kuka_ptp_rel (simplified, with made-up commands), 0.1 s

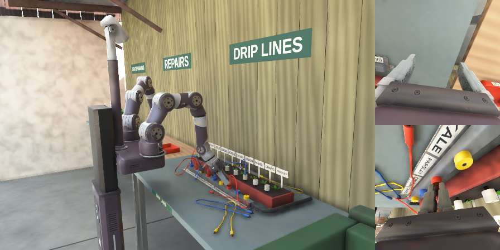R joints -3 28 51 96 57 -32 -9, 445 -266 67, 40 -43 -81, 73 69 -1, 11. L joints 43 25 21 107 0 27 -43, 322 434 155, 0 0 -100, 0 100 0, 94. Torso joints 774. Base. Camera -391 -1460 636, 45 88 -17, 89 -46 -4

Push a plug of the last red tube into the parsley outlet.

R: PTP_REL {A1 -0.02, A2 -0.06, A3 0.01, A4 0.04, A5 0.03, A6 -0.01, A7 0.00}
R: GRIP(0.0)
L: PTP_REL {A1 0.03, A2 -0.02, A3 -0.01, A4 0.01, A5 0.02, A6 0.01, A7 -0.05}
